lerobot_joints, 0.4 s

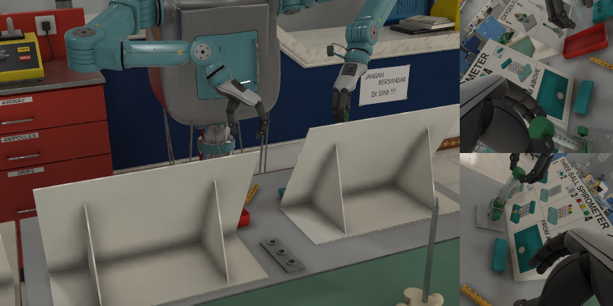R joints 83 43 -89 117 59 -55 33, 453 -78 188, 0 0 -100, 67 74 0, 48, tips 15 15 124, 24 78 126, 7 78 125. L joints 121 50 -134 113 84 -26 18, 479 184 197, -1 0 -100, -69 73 1, 25, tips 14 -28 124, 23 -67 125, 7 -68 125. Torso joints 333. Base. Camera 1703 -603 684, -86 33 -38, 37 93 -3
{"right_j1.pos": 83.4, "right_j2.pos": 43.2, "right_j3.pos": -89.0, "right_j4.pos": 117.3, "right_j5.pos": 59.4, "right_j6.pos": -54.6, "right_j7.pos": 32.6, "right_grip.pos": 50, "right_thumb_x.pos": 15.2, "right_thumb_y.pos": 14.9, "right_thumb_z.pos": 123.9, "right_index_x.pos": 24.1, "right_index_y.pos": 77.9, "right_index_z.pos": 125.5, "right_middle_x.pos": 7.0, "right_middle_y.pos": 78.4, "right_middle_z.pos": 125.0, "left_j1.pos": 120.8, "left_j2.pos": 49.8, "left_j3.pos": -134.1, "left_j4.pos": 113.3, "left_j5.pos": 83.6, "left_j6.pos": -25.7, "left_j7.pos": 18.5, "left_grip.pos": 26, "left_thumb_x.pos": 14.1, "left_thumb_y.pos": -27.8, "left_thumb_z.pos": 123.6, "left_index_x.pos": 23.2, "left_index_y.pos": -67.0, "left_index_z.pos": 125.3, "left_middle_x.pos": 6.5, "left_middle_y.pos": -67.7, "left_middle_z.pos": 124.7, "t1.pos": 333.4, "forward.pos": 0.0, "left.pos": 0.0, "turn_left.pos": 0.0}

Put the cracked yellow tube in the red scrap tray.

{"right_j1.pos": 83.8, "right_j2.pos": 43.3, "right_j3.pos": -88.8, "right_j4.pos": 117.6, "right_j5.pos": 59.7, "right_j6.pos": -55.0, "right_j7.pos": 32.7, "right_grip.pos": 50, "right_thumb_x.pos": 15.3, "right_thumb_y.pos": 14.8, "right_thumb_z.pos": 123.9, "right_index_x.pos": 24.0, "right_index_y.pos": 78.8, "right_index_z.pos": 125.5, "right_middle_x.pos": 6.9, "right_middle_y.pos": 78.5, "right_middle_z.pos": 125.0, "left_j1.pos": 108.1, "left_j2.pos": 51.8, "left_j3.pos": -117.0, "left_j4.pos": 101.0, "left_j5.pos": 119.6, "left_j6.pos": -40.7, "left_j7.pos": -42.6, "left_grip.pos": 10, "left_thumb_x.pos": 14.6, "left_thumb_y.pos": -40.7, "left_thumb_z.pos": 119.8, "left_index_x.pos": 22.4, "left_index_y.pos": -60.7, "left_index_z.pos": 123.8, "left_middle_x.pos": 6.6, "left_middle_y.pos": -62.1, "left_middle_z.pos": 122.8, "t1.pos": 330.3, "forward.pos": 0.0, "left.pos": -0.1, "turn_left.pos": 0.0}
